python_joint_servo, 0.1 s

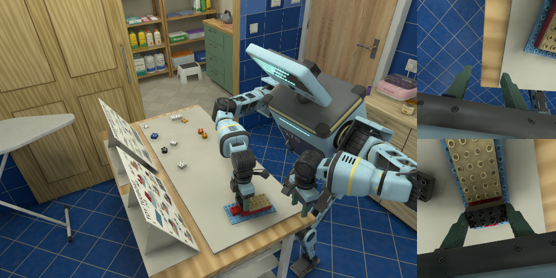R joints 130 -4 -99 70 -77 85 87, 514 87 913, 0 -1 -100, 24 97 -1, 62. L joints 150 60 -112 132 -77 84 55, 381 252 943, 1 0 -100, -25 -97 0, 51. Torso joints 363. Base. Camera 1001 691 1764, -41 -70 -58, -84 53 -5
right.servo_j([2.269, -0.077, -1.730, 1.225, -1.350, 1.476, 1.520])
right.gripper.move(0.062)
left.servo_j([2.615, 1.049, -1.951, 2.313, -1.340, 1.460, 0.953])
left.gripper.move(0.051)
torso.move(0.363)
base.move(0.000, 0.000, 0.000)

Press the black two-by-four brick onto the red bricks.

right.servo_j([2.261, -0.077, -1.735, 1.225, -1.356, 1.469, 1.521])
right.gripper.move(0.053)
